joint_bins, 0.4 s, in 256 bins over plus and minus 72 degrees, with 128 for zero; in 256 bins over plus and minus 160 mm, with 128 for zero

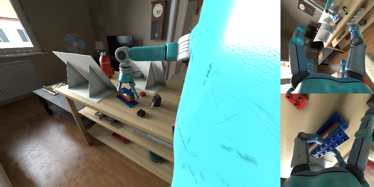R joints 26 60 -29 89 63 -87 -52, 436 -460 61, 0 -1 -100, 30 95 -1, 25, tips 0 -18 108, 96 0 109, 0 20 108, -97 0 107. L joints 26 48 17 101 -60 92 -150, 420 311 407, 13 -96 -26, -96 -7 -26, 126, tips 0 73 123, 73 0 123, 0 -73 123, -73 0 123. Torso joints 481. Base. Head -60 30. Camera 121 -78 339, 44 -75 -50, -86 -51 0

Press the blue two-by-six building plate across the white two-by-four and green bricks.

128 129 129 129 129 127 129 20 128 128 128 128 128 128 128 128 128 128 128 128 128 128 128 128 128 128 128 255 128 128 128 128 128 128 128 128 128 128 128 128 128 128 128 128 128 128
